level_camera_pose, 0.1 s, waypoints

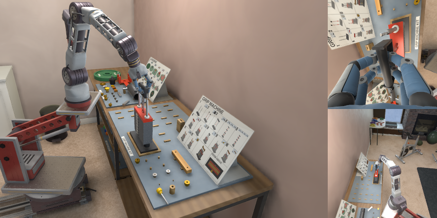R -77 457 1142, 35 93 15, -91 37 -19, 0, tips 18 -6 143, 18 3 144, -18 9 145, -18 -1 143. Base. Camera 798, 2 44 90, 100 -4 0
R481614535535593515409537481000t500500500i500500500m500500500r500500500 B500500500

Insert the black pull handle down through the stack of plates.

R480620535534593515409537481000t500519488i500471479m500468479r500528480
